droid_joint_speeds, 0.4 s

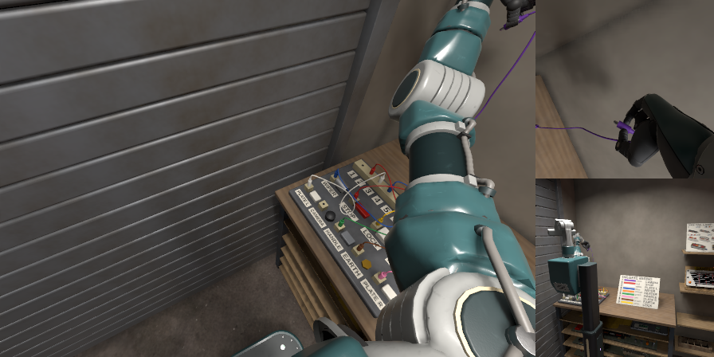R joints 86 44 16 45 -51 -92 -13, 402 -756 1352, -52 -22 -83, 38 -93 1, 2, tips 18 34 106, 19 57 107, 7 46 63, -10 43 56, -22 42 51. Torso joints 827. Base. Head -25 52. Camera 122 -39 1541, 56 -26 -79, -42 -91 0

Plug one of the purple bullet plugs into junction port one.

[0.00, 0.00, 0.00, 0.00, 0.00, 0.00, 0.00, 1.00, 0.000, 0.000, 0.000, 0.000, 0.000, 0.000, 0.000, 0.000, 0.000, 0.000, 0.000, 0.000, 0.000, 0.000, 0.000, 0.000, 0.000, 0.000, 0.000, 0.00, 0.00]
